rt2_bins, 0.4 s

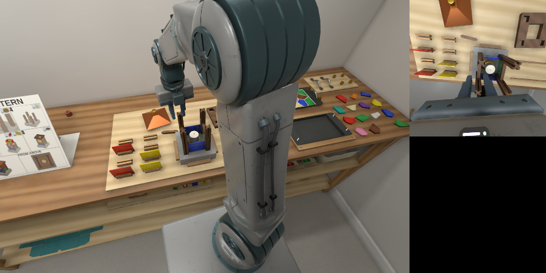R 472 85 220, 0 0 -100, 12 -99 0, 26. Camera -5 128 682, 60 -18 -78, -29 -96 0

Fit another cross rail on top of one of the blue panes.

0 146 136 128 129 129 185 195
